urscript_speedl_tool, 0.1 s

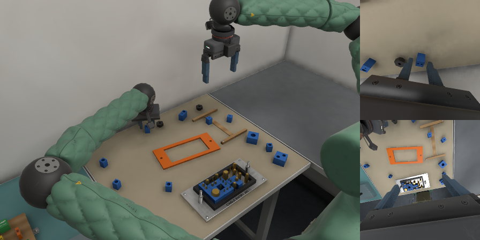R 124 511 909, 0 100 0, 80 0 60, 110. L -148 815 1020, -3 94 34, -99 0 -10, 37. Camera 1653, -1 61 79, 100 1 0

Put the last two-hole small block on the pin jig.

speedl(in_tool([0.000, 0.000, 0.000, 0.00, 0.00, 0.00]), a=5) # right
rq_move(0) # right
speedl(in_tool([0.003, -0.001, 0.009, 0.00, 0.00, 0.00]), a=5) # left
rq_move(170) # left
